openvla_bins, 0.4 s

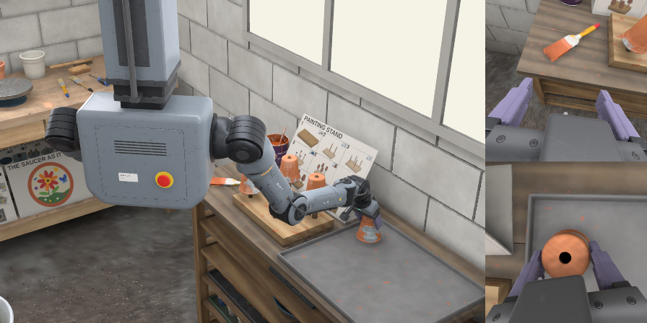R 458 214 2450, 34 61 72, 71 34 -62, 66. L -268 8 2649, 65 36 67, 54 41 -74, 94. Base. Camera 2300, -1 -88 -48

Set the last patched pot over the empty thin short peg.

116 76 100 130 122 122 151 128 128 128 128 128 128 255 128 128 128
